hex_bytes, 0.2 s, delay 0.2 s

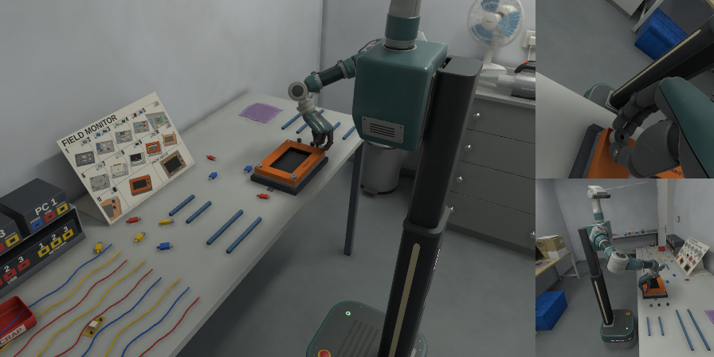R 185 840 1437, -1 100 0, 79 1 -61, 13, tips 15 33 124, 23 60 125, 6 62 126, -10 41 57, -21 41 52. Base. Camera 1715, -1 57 82, 100 2 0

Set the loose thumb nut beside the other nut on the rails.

7FC7FA7F67F780054CFF58008008008008008008008008008008008007FC80A7F3800800800
